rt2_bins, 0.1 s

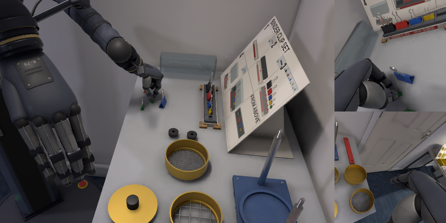R 507 43 1128, 0 0 -100, 100 0 0, 96, tips 15 -12 123, 21 106 124, 4 106 125, -13 107 122, -28 104 102. L 151 445 831, 0 0 -100, -7 -100 0, 0, tips 15 -39 125, 16 -54 126, 7 -44 74, -10 -41 66, -21 -39 60. Base. Camera 824 -30 1436, -60 49 -64, 61 79 3

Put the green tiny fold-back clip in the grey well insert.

0 128 128 128 128 128 128 0 128 128 128 128 128 128 128 128 128 128 128 128 128 128 128 128 128 128 128 128 128 254 128 127 128 128 129 128 128 128 127 128 128 126 128 128 126 128 128 128
